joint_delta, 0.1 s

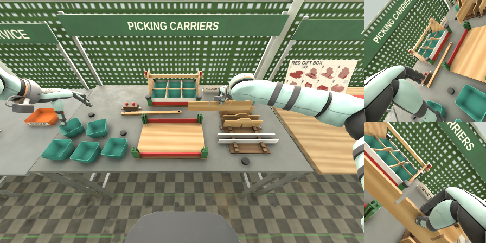R joints 79 60 -72 100 67 -74 90, 608 -184 183, 14 0 -99, 99 0 14, 2, tips 13 32 104, 17 46 106, 3 46 105. L joints 54 109 -44 120 115 -56 28, 442 360 273, -1 0 -100, -94 34 1, 81, tips 13 10 103, 18 -89 104, 3 -90 105. Torso joints 254. Base. Head 0 42. Camera 136 0 578, 66 0 -75, 0 -100 0

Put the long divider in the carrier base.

R512442487522490432587498t502511496i500493498m500498499 L499500500500500501500500 B500500500
